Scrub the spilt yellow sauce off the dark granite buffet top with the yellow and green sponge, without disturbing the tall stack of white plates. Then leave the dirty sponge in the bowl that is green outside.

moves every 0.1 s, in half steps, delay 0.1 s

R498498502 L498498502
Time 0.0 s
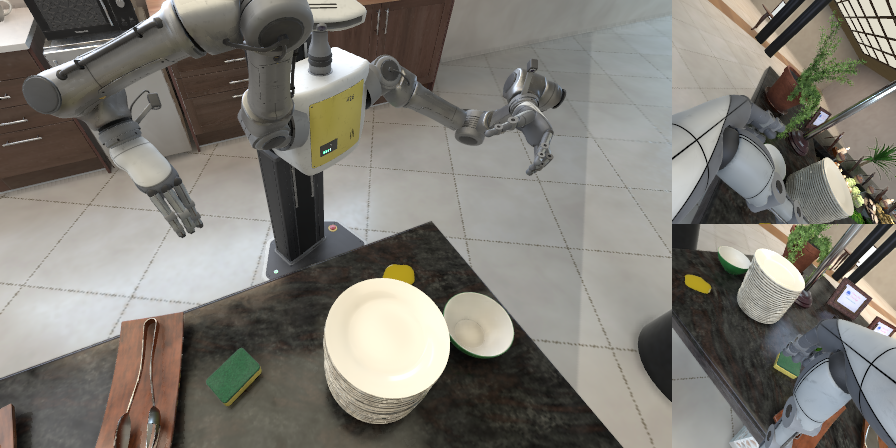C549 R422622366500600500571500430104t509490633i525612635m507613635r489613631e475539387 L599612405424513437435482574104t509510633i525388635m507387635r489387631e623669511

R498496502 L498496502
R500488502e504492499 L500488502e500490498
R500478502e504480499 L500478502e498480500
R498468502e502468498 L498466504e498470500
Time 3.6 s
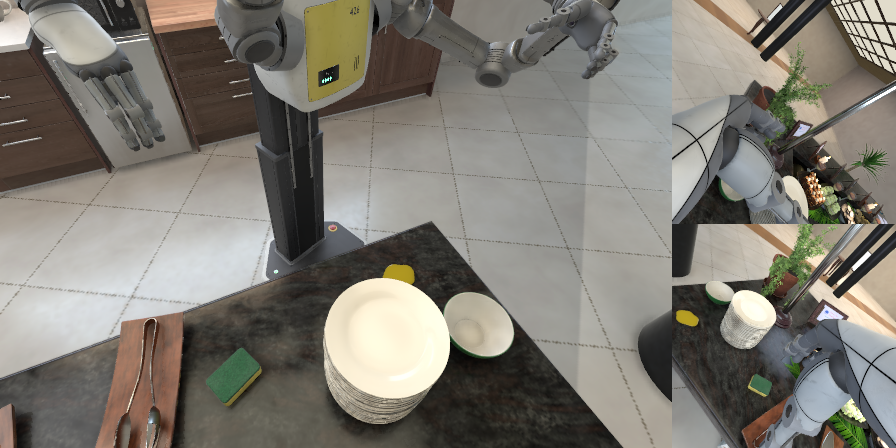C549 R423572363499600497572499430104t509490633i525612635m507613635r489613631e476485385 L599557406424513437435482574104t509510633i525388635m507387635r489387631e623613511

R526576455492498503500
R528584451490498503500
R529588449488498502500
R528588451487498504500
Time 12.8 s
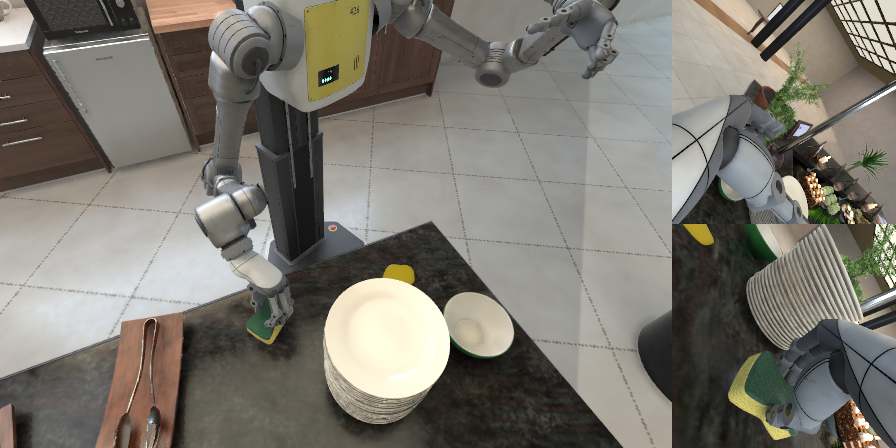C549 R466669333495591460588485456037t514522635i526576636m507573636r489565631e418664435 L599557406424513437435482574104t509510633i525388635m507387635r489387631e623613511

R576498570502474498500e480492512
R581502563500474498500e506504503
R586504553500474498500e525510495
R591504546500472498500e534512484
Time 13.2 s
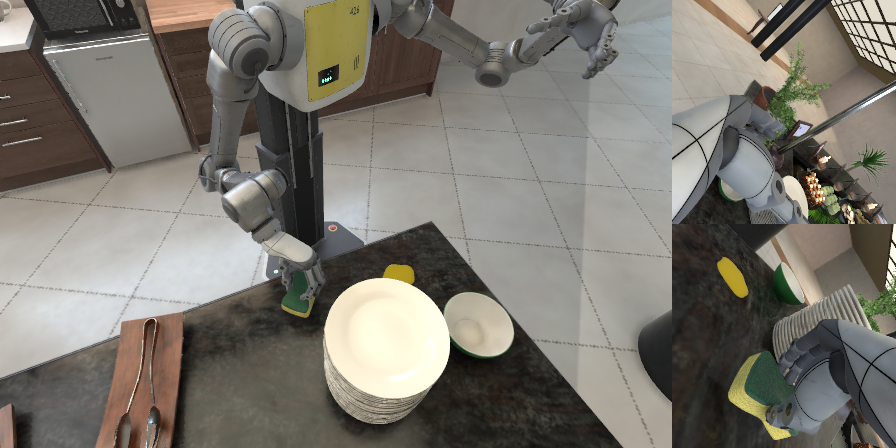C549 R484670349504592460596485475037t514522635i526576636m507573636r489565631e416663439 L599557406424513437435482574104t509510633i525388635m507387635r489387631e623613511

R594506538502472498500e539512475
R595508532502474498500e544512467
R595508528500474500500e547512464
R597510526500474500500e540508455
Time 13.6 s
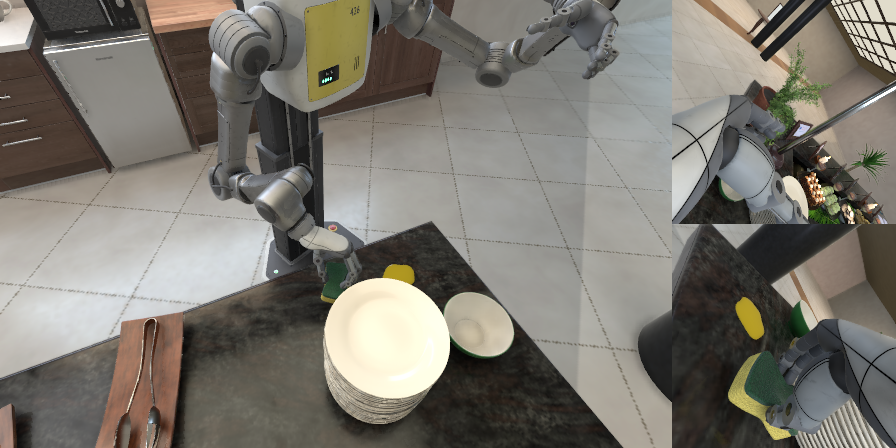C549 R505671357512592462599485494037t514522635i526576636m507573636r489565631e424665435 L600557405424513437435482574104t509510633i525388635m507387635r489387631e623613511

R596516524500474498500e520500440
R586522521500478498500e521500448
R576528520500480498500e532502466
R564530516500486498500
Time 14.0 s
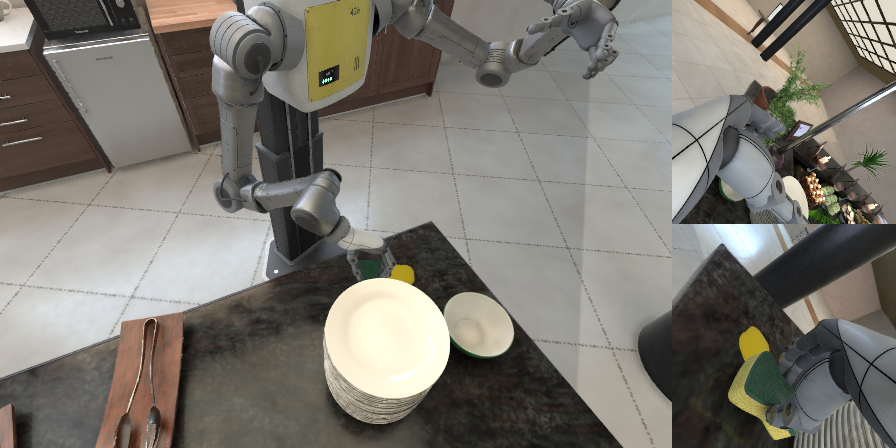C549 R526676362518592465598485511037t514522635i526576636m507573636r489565631e430666425 L600557405424513437435482574104t509510633i525388635m507387635r489387631e623613511

R551530512
R535522510
R521516507e509500495
R510510503t501507499e499498490
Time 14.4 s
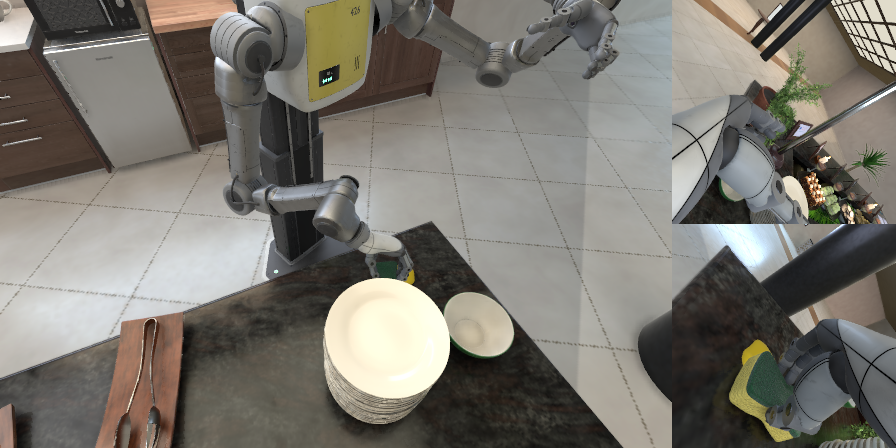C549 R536681364520592466598485516037t514521635i525576636m507573636r489565631e437667424 L600557406424513437435482574104t509510633i525388635m507387635r489387631e623613511

hold
hold
hold
R519504496
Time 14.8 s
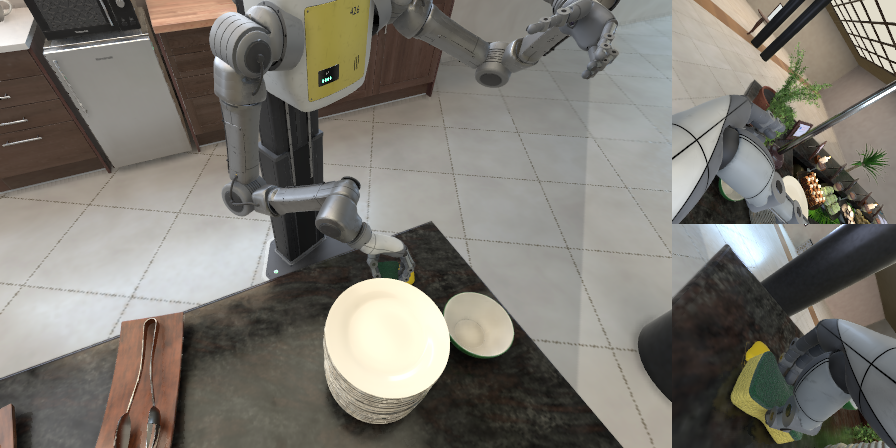C549 R537682364520592465598485516038t513520635i525575636m507573636r489565631e437667422 L599557406424513437435482574104t509510633i525388635m507387635r489387631e623613511

R539504493
R552504500502500500500e533498464
R553504511e526498467
R541502523e525500491
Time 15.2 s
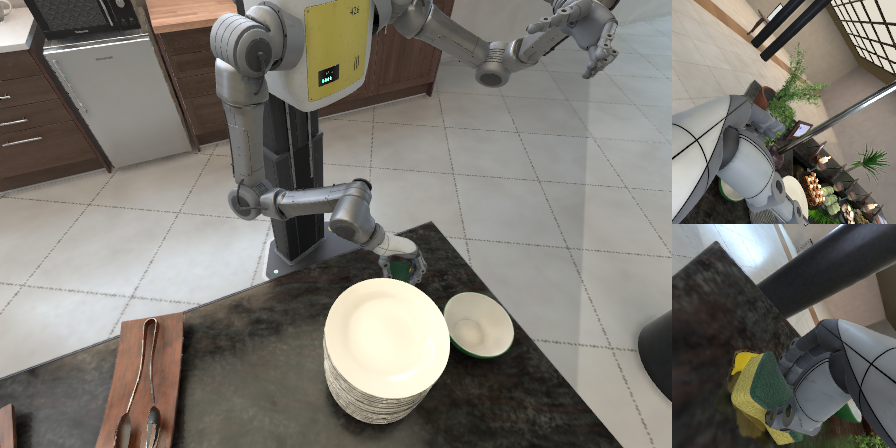C549 R545682364519592466598485516038t513519635i525575636m507573636r489565631e442667419 L600557406424513436435482574104t509510633i525388635m507387635r489387631e623613511

R528502534e512500501
R509502539e490500499
R489502539e477500507
R468502532
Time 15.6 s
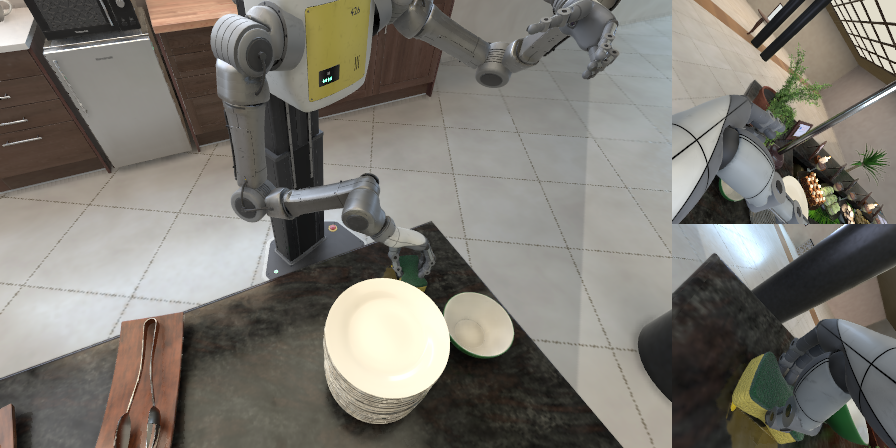C549 R550682371520592466598485516038t513519635i525575636m507573636r489565631e444667417 L600557406424513437435482574104t509510633i525388635m507387635r489387631e623613511

R451502520
R441504503
R441504489
R449504475
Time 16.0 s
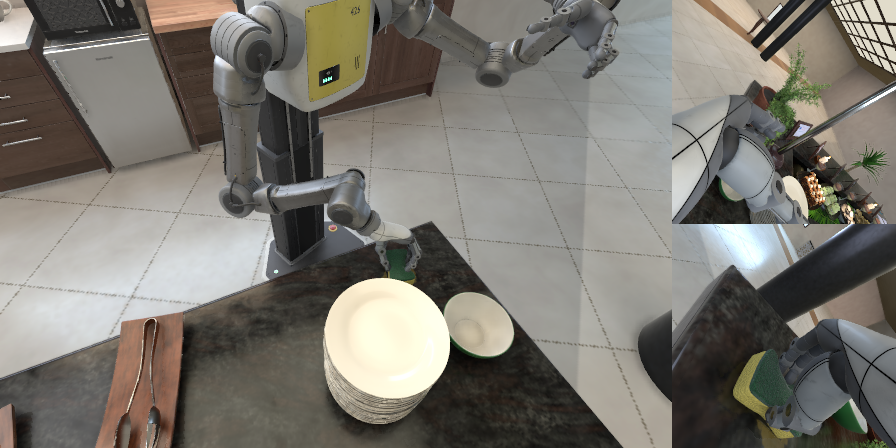C549 R541682374520592466597484516038t514521635i525576636m507574636r489566631e435667421 L600557406424513437435482574104t509510633i525388635m507387635r489387631e623613511

R462504465
R483502460
R501502458
R522504467
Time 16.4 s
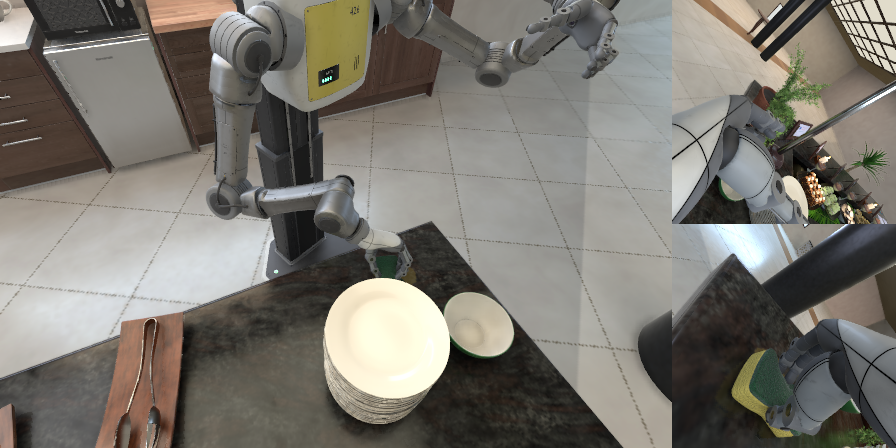C549 R536682367520592466597484516038t514521635i526576636m507574636r489566631e428664416 L599557406424513437435482574104t509510633i525388635m507387635r489387631e623613511

R539504479e547506480
R551502494e556508491
R553500509e555508499
R545502524e545508510
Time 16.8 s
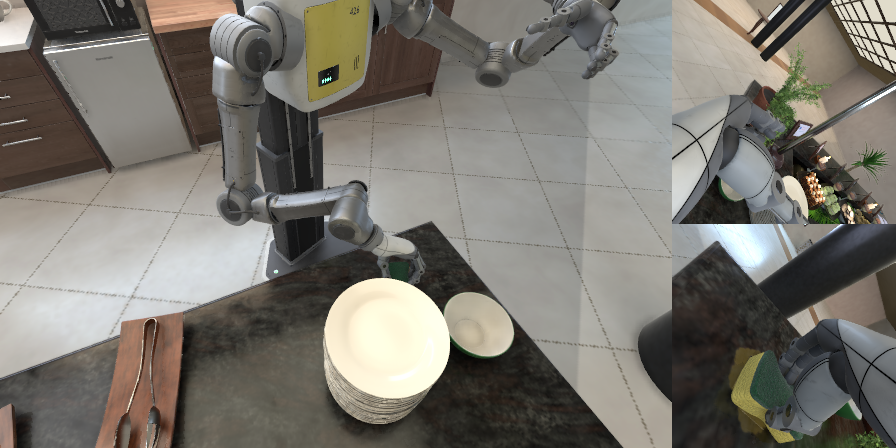C549 R543682363520592466598485516038t513520635i525575636m507573636r489565631e436665412 L599557405424513437435482574104t509510633i525388635m507387635r489387631e623613511

R532502534e532510520
R511500540e513508526
R489502537e492506529
R470502529
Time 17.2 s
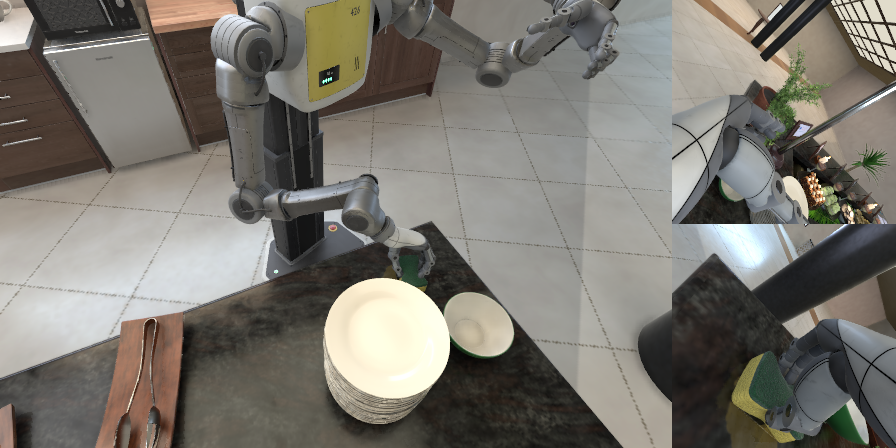C549 R550682369520592466598485516038t513520635i525575636m507573636r489565631e442667415 L600557406424513437435482574104t509510633i525388635m507387635r489387631e623613511

R455502519
R447504505
R447504491
R454504478
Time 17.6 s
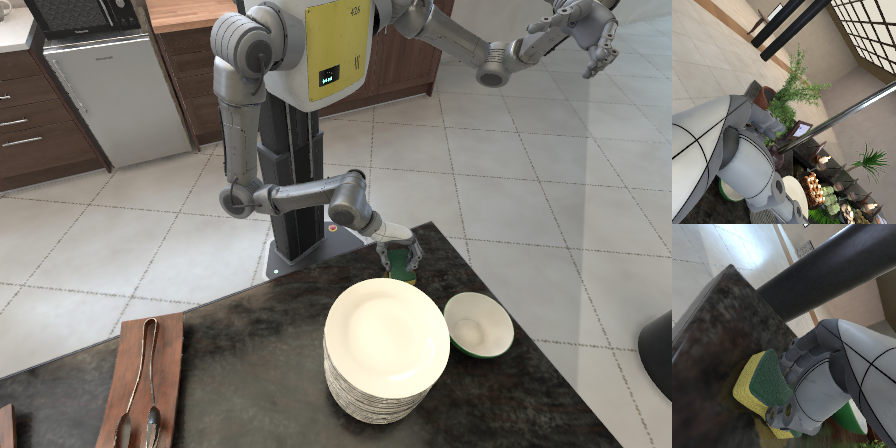C549 R543682374520592466597484516038t514521635i525576636m507574636r489566631e435667420 L600557406424513437435482574104t509510633i525388635m507387635r489387631e623613511

R466504469
R482504466
R500504468
R515504474
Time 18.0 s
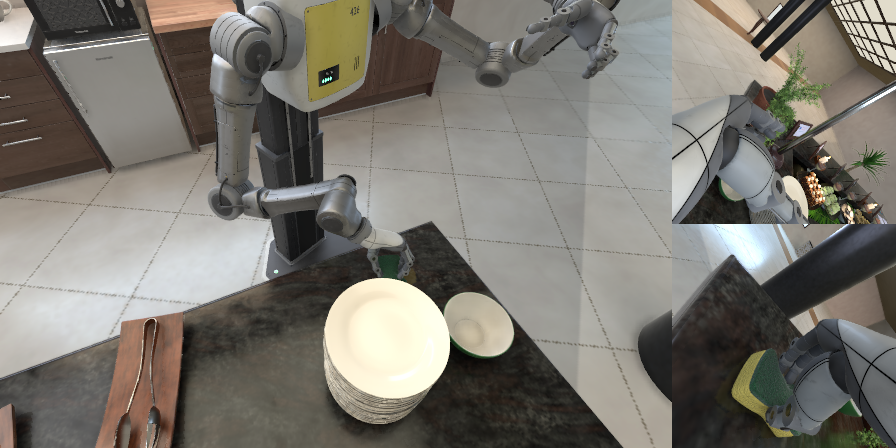C549 R537682368520592466597484516038t514521635i526576636m507574636r489566631e429665416 L600557406424513437435482574104t509510633i525388635m507387635r489387631e623613511

R529502481
R537502495
R538502503e542506501
R522502505e528506505
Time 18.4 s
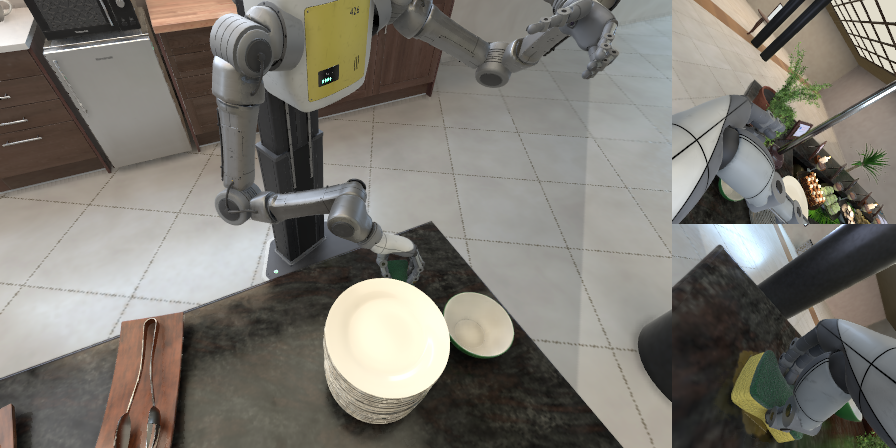C549 R544682365520592466598485516038t513520635i525575636m507573636r489565631e435665412 L599557405424513437435482574104t509510633i525388635m507387635r489387631e623613511

hold
hold
hold
R500486498
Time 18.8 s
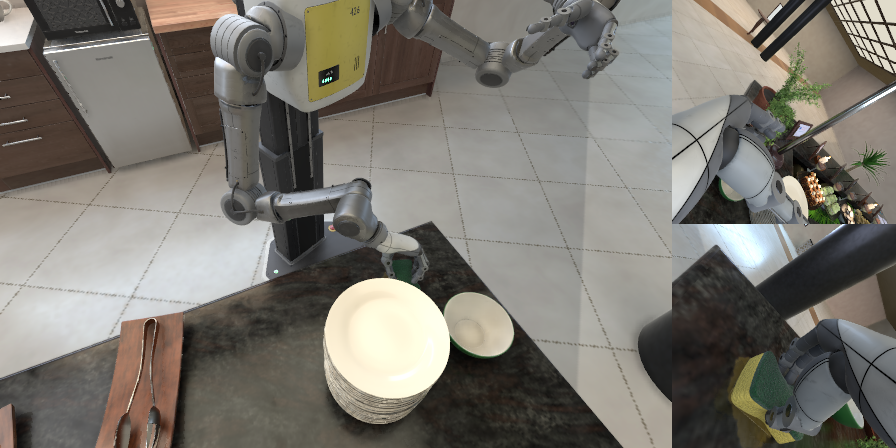C549 R546682366520592466598485516038t513520635i525575636m507573636r489565631e438666413 L600557406424513437435482574104t509510633i525388635m507387635r489387631e623613511

R502468498
R502448496500506500500
R502432496500514500500
R507416493500522498500
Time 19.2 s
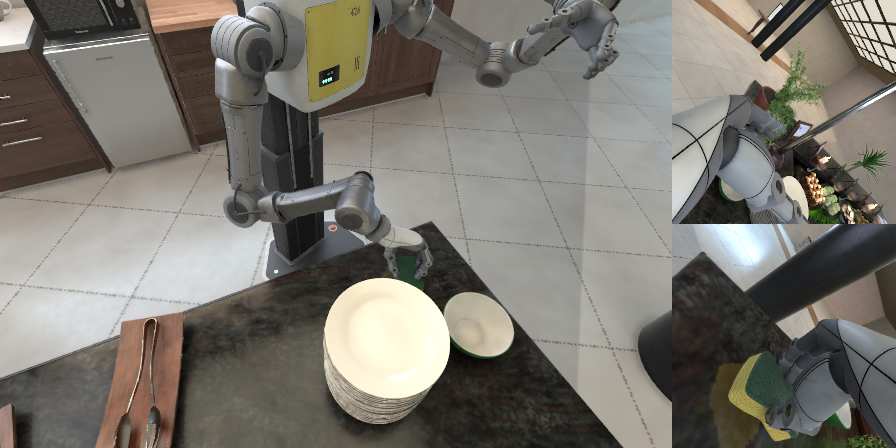C549 R547674365519592466598485513038t514520635i525575636m507573636r489565631e440665411 L600557405424513437435482574104t509510633i525388635m507387635r489387631e623613511

R514410486500528500500e578500492
R537428464500532500500e587490467
R558452443500534500500e586478442
R569476428500534500500e577470433
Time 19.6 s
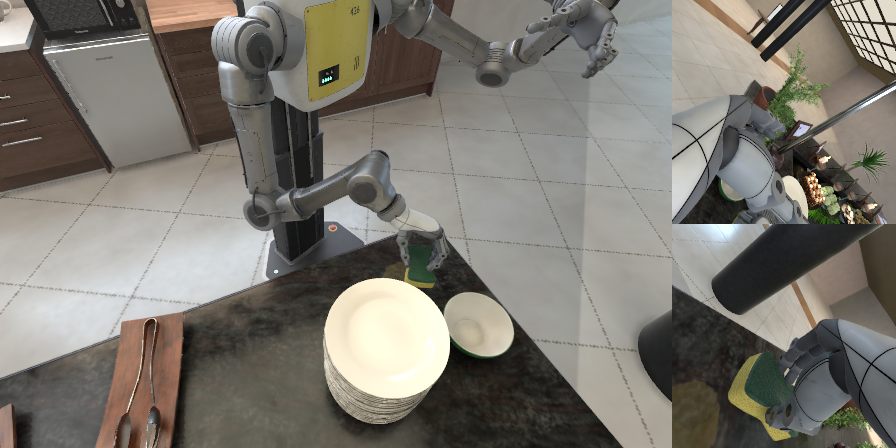C549 R552658359511592463598484492037t514520635i525575636m507573636r489565631e455665407 L599557406424513436435482574104t509510633i525388635m507387635r489387631e623613511

R572492424498534500500e572466440
R572500424498534500500e574466455 L496498501
R569502430498532500500e568460452
R563502435498530500500e564462458
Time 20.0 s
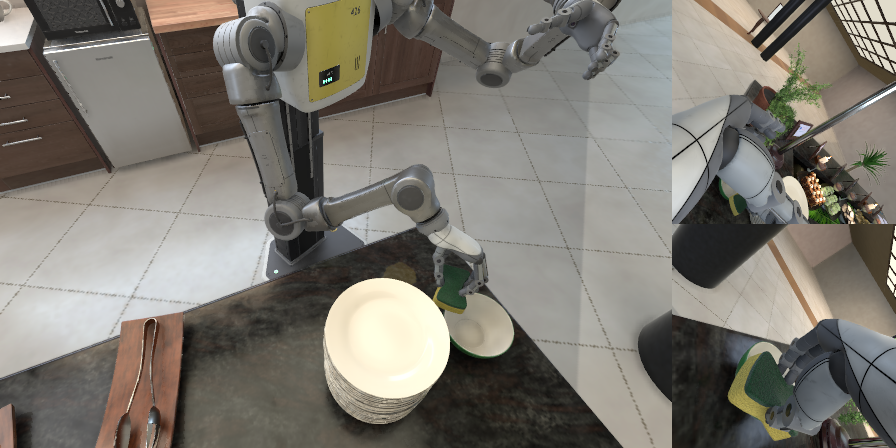C549 R568657343501592462593485467037t514520635i525575636m507573636r489565631e471658395 L600557405424513436435482574104t509510633i525388635m507387635r489387631e623613511

R554504442498526498500e560468473
R544504455498520498500e545470475
R530502467498514498500e528470469
R512500481e511480477
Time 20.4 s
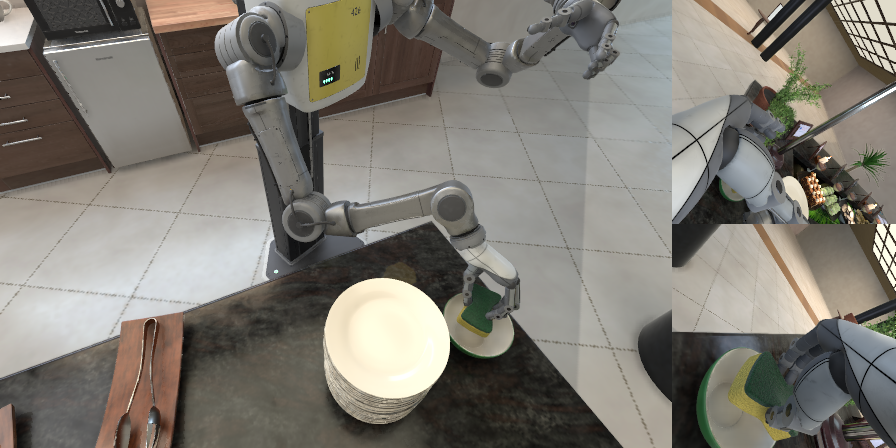C549 R579658331494592462586485451037t514520635i525575636m507573636r489565631e483650387 L600557406424513436435482574104t509510633i525388635m507387635r489387631e623613511

hold
R498498500
hold
R498502500
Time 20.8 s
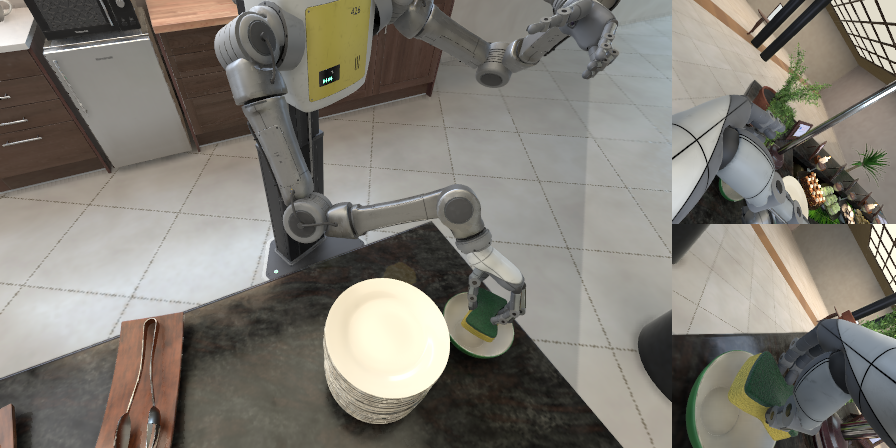C549 R580658330494592461585484450037t514520635i525575636m507573636r489565631e484648385 L600557406424513437435482574104t509510633i525388635m507387635r489387631e623613512

R496514500
R496528500
R496542501
R498550502500500500500
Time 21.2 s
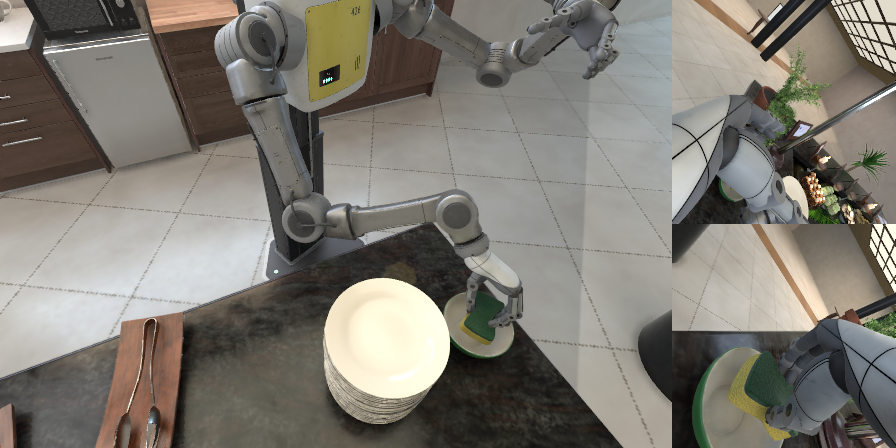C549 R580661330494592461585484450037t514520635i525575636m507573636r489565631e483649385 L600557406424513437435482574104t509510633i525388635m507387635r489387631e623613512

R498550502
R498544502
R498532502
R498520500
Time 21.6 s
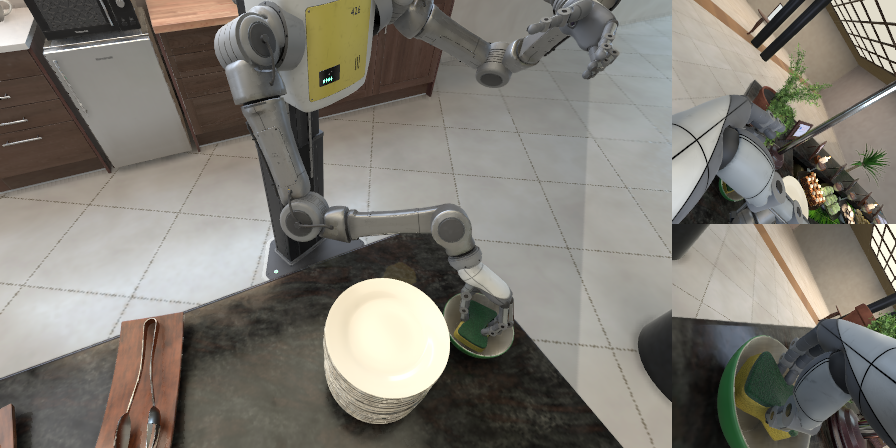C549 R580673330494592462585485450037t514520635i525575636m507573636r489565631e481652388 L600557406424513437435482574104t509510633i525388635m507387635r489387631e623613511

R498508500
hold
hold
hold
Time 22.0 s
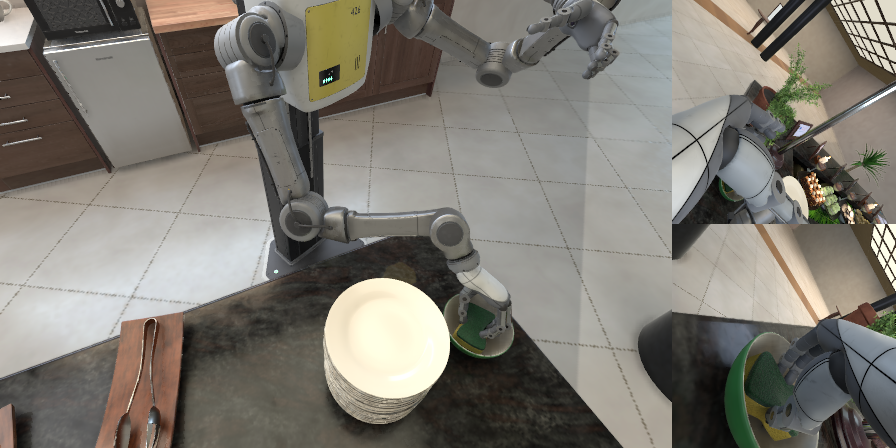C549 R580675330494592461585485450037t514520635i525575636m507573636r489565631e481652389 L600557406424513437435482574104t509510633i525388635m507387635r489387631e623613512

R496498501
R494496501
R494496501500502502500
hold
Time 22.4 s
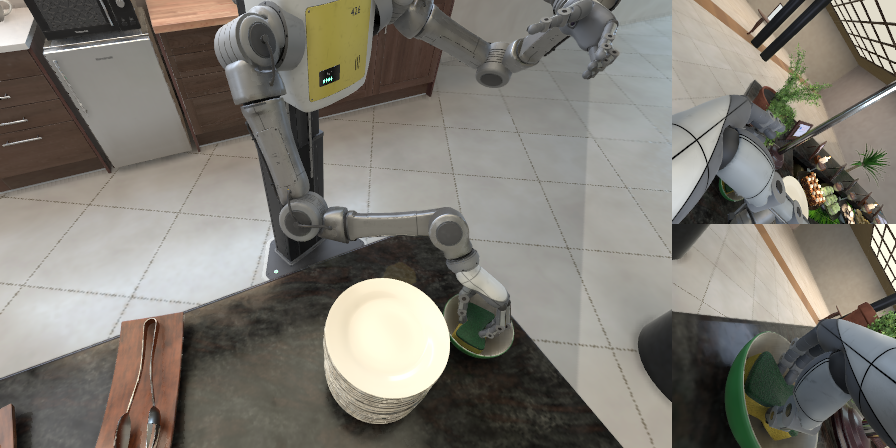C549 R579674330494592461585485449037t514520635i525575636m507573636r489565631e481652389 L600557406424513437435482574104t509510633i525388635m507387635r489387631e623613512

hold
hold
R498498500t501506499i499498499m500499499r500503500
Rt500499500i500506500m500508500r500513501
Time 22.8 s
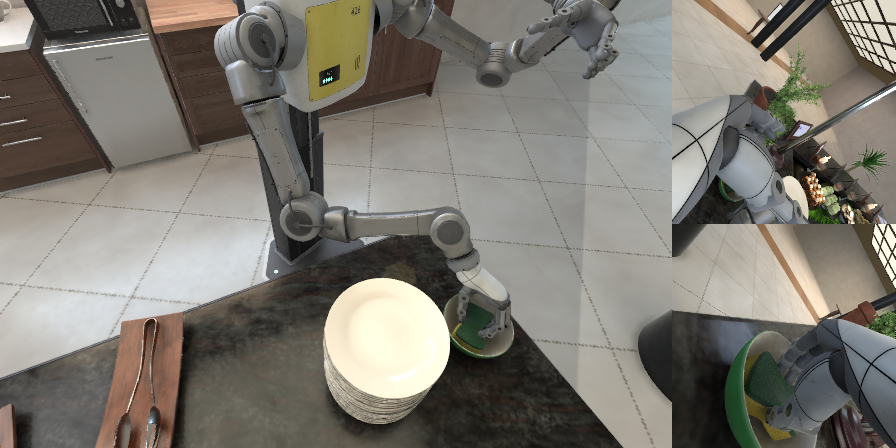C549 R579674330493592461585485449037t514520635i525575636m507573636r489565631e481652389 L600557406424513437435482574104t509510633i525388635m507387635r489387631e623613512

Rt499491500i500515500m500517500r500522501
Rt498489499i500515499m499518499r500524500
Rt499491499i499512499m499514499
Ri499505499m499506499r500508499
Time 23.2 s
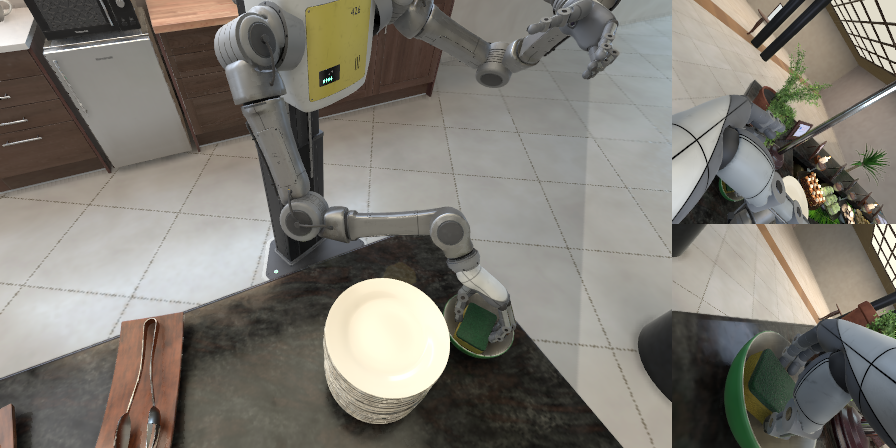C549 R579674330493592461585485449060t512512635i525589636m507588636r489586632e481652389 L600557406424513437435482574104t509510633i525388635m507387635r489387631e623613512

Rt500498500i500501500m500501500
hold
R498492502t500501500
R498482502
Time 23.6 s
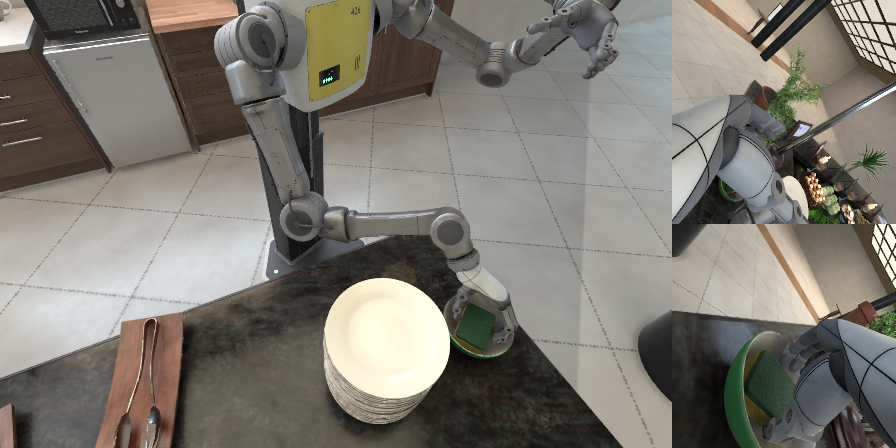C549 R579674330493592461585485449070t512507634i525594635m506594635r489594631e481652389 L600557406424513437435482574104t509510633i525388635m507387635r489387631e623613512

R498466500
R496452500
R494438503
R491424507
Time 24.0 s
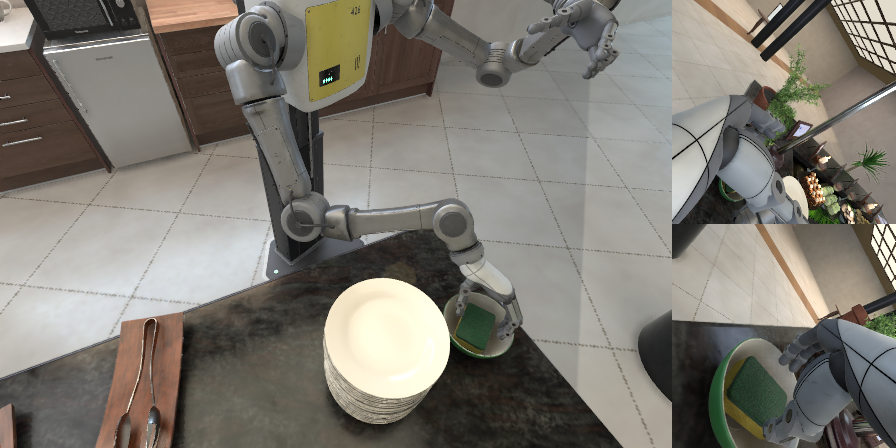C549 R579666330493592461585485449069t512508634i525594635m506594635r489594631e482651388 L600557406424513437435482574104t509510633i525388635m507387635r489387631e623613512

R480418516e504486480
R464420528500500500500
R455428535
R453440536
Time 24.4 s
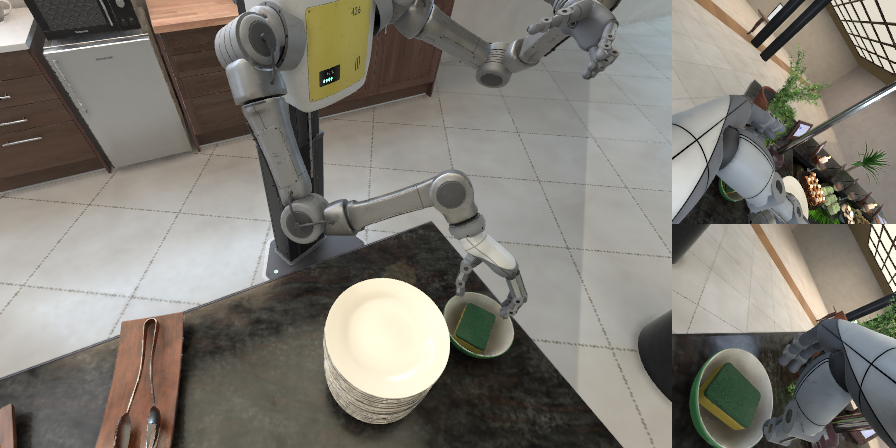C549 R574650334494592461585485449069t512508634i525593635m506594635r489594631e483649385 L600557406424513437435482574104t509510633i525388635m507387635r489387631e623613512

R458452533
R467462526
R478476517
R489490509
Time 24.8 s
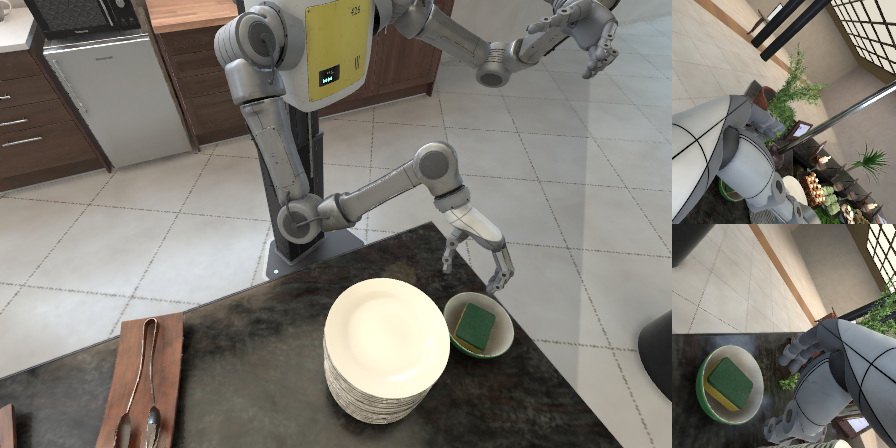C549 R567640341494592461585484449069t512508634i525593635m506594635r489594631e481650385 L600557406424513437435482574104t509510633i525388635m507387635r489387631e623613511

hold
hold
hold
hold
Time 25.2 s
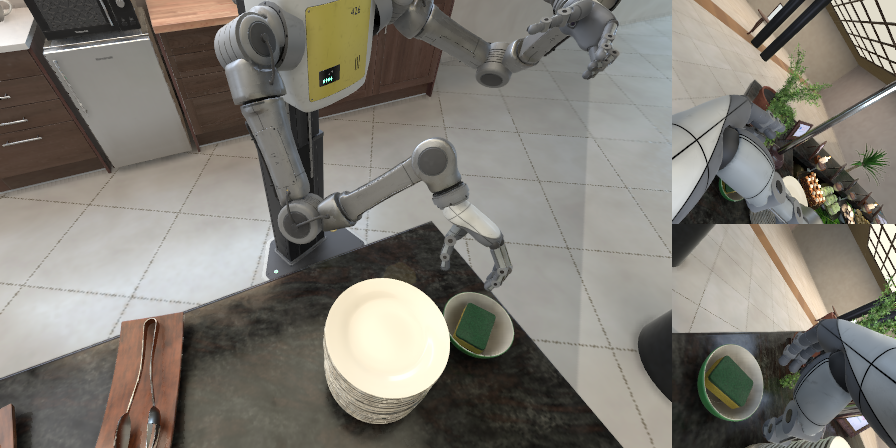C549 R566639341493592461585485449069t512508634i525593635m506594635r489594631e481650385 L600557406424513437435482574104t509510633i525388635m507387635r489387631e623613511

hold
hold
hold
hold
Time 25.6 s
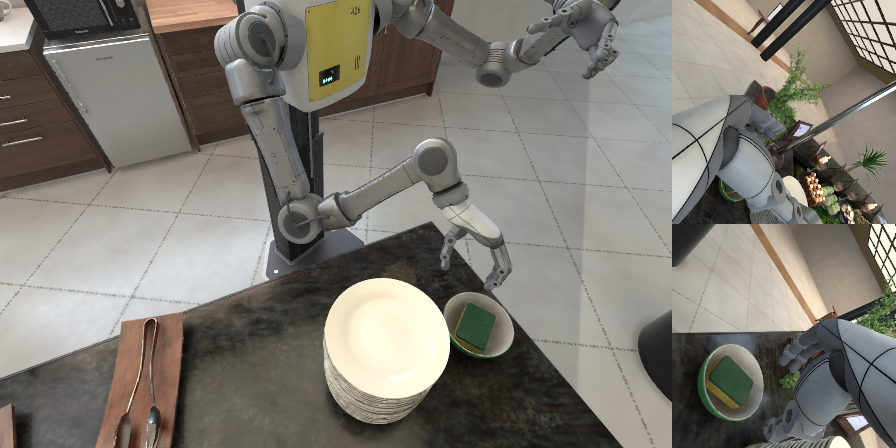C549 R566639341493592461585485449069t512508634i525593635m506594635r489594631e481650385 L600557406424513437435482574104t509510633i525388635m507387635r489387631e623613511

hold
hold
hold
hold
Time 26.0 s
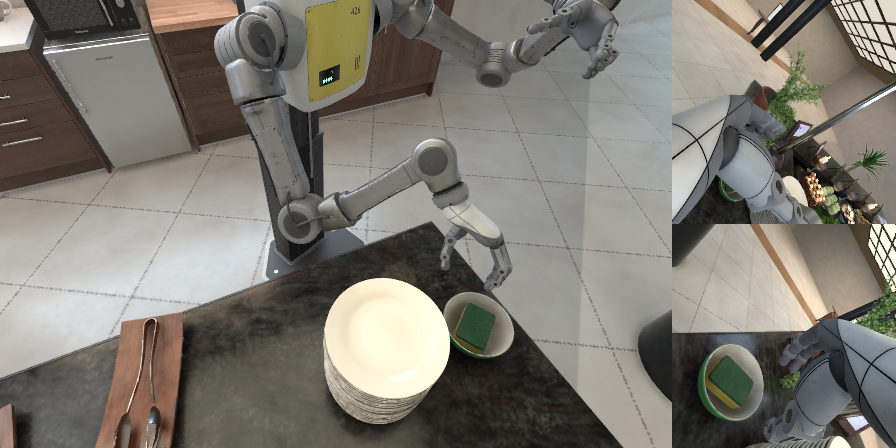C549 R566639341493592461585485449069t512508634i525593635m506594635r489594631e481650385 L600557406424513437435482574104t509510633i525388635m507387635r489387631e623613511

hold
hold
hold
hold
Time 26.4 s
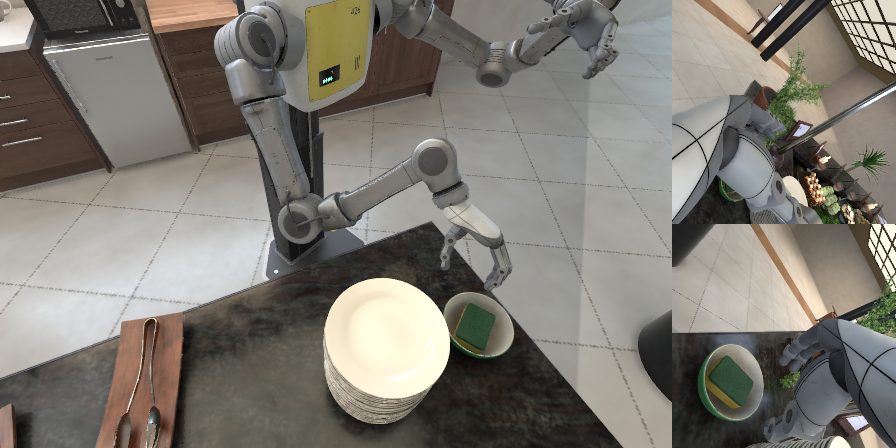C549 R566639341493592461585485449069t512508634i525593635m506594635r489594631e481650385 L600557406424513437435482574104t509510633i525388635m507387635r489387631e623613511

done
